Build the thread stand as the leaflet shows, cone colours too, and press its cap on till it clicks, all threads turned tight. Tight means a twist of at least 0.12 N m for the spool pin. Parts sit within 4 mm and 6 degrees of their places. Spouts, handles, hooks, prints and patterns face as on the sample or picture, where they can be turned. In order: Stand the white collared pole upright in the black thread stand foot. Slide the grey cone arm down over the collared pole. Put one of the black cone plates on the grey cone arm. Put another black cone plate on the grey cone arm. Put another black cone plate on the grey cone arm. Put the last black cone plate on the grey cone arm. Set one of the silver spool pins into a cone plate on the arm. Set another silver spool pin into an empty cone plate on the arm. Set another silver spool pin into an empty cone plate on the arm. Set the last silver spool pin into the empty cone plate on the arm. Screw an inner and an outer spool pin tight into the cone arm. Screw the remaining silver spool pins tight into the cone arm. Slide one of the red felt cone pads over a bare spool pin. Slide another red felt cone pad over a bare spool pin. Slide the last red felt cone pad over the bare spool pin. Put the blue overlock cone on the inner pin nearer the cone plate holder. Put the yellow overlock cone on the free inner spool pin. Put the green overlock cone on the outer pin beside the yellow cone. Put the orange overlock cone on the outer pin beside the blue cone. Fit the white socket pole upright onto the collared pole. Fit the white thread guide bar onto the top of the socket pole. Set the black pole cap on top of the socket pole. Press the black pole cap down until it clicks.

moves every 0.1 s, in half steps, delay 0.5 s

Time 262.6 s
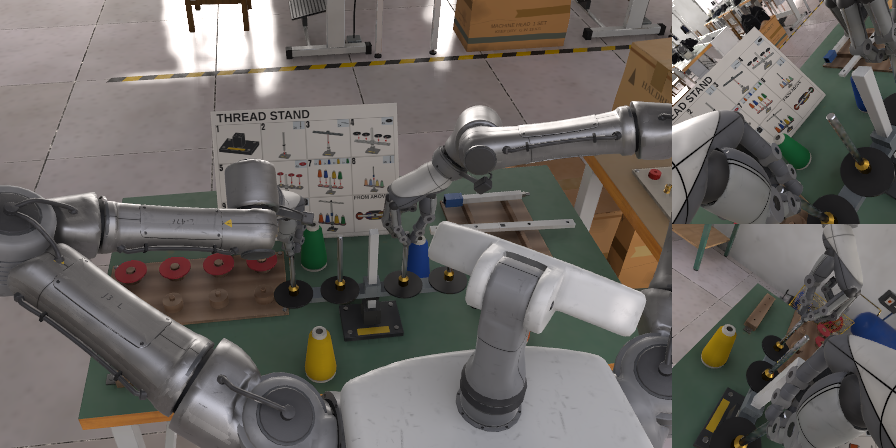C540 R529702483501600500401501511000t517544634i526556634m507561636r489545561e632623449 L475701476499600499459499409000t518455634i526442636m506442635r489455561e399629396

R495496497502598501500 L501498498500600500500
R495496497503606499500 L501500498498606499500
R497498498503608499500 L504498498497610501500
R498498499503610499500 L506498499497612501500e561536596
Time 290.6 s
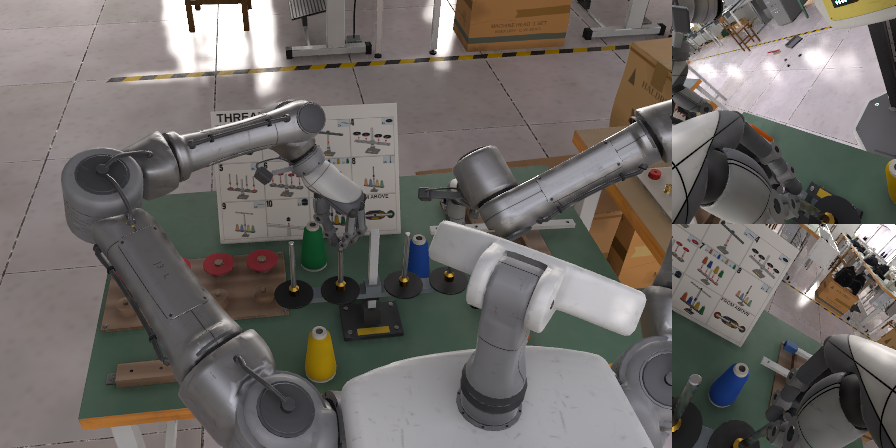C540 R550701484500600500531501595000t517542634i525556635m507559635r488547560e624615447 L497700479500600501419500559000t518455634i526441635m506441635r489453560e423639432

Rt501507498i499498499 Lt500493498m500505498
Rt500505498i500499499m499494497 Lt500495498i499504499m500504498
R499498497498502499500t500503499m499497498 L501498498501502503500t500495498i499503499r500501501
R502498497500508500500t500501500i500499500m500499500 L500496496502508501500t499500499i499499499m500500499r500502504
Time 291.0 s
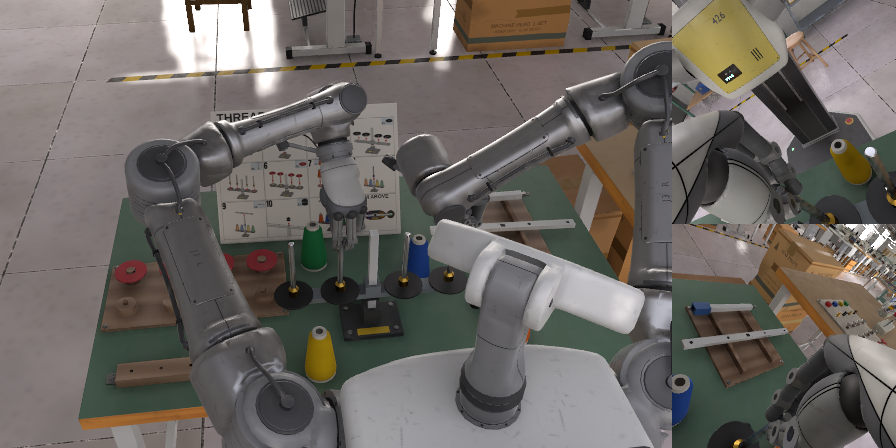C540 R550701485500600501584499555000t517542633i525556635m507559635r488547560e605611449 L498701480501600500474501597000t518455634i526441635m507441635r489453560e437642442

R502498497t500499500i500500501m501501500 L501496494t499507500i500494500m500494500r500501507
R500498496500496500500i500501500m501501500 L500496496502494501500t498509501i500492500m500492500r500502509
R500498496497470501500i500501500m500501500 L499498497502470501500t498509501i500493500m500492500r500502507e486494492
R502500497497432501500t500499500i500502500m500501500 L499500497500432500500i500496500m500496500
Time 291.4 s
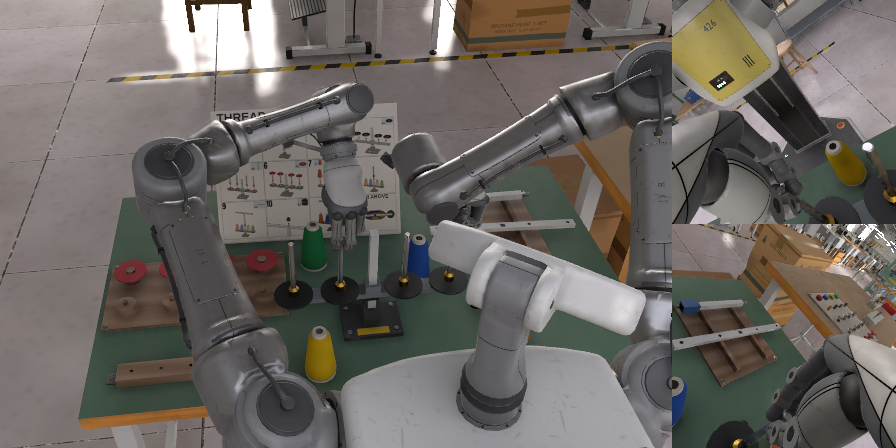C540 R550701484501600500584499554000t517542633i526556635m506559635r488547560e604610449 L498701479500600500476500597000t518456634i526442635m507441635r489453560e438642443

R504500498499404502500t499496500i500505500m500504500 L500498496500404500500t500502500i500499500m500499500e436484458
R503498495501392503500t499492500i500511500m500507500r500498504 L498498496501392498500
R503498495501390503500t499493500i500508500r501497507e619536479 L499496494503390499500e429468433
R504500498501390503500t499497500m500503500r501497507 L499498494501390498500e439454427
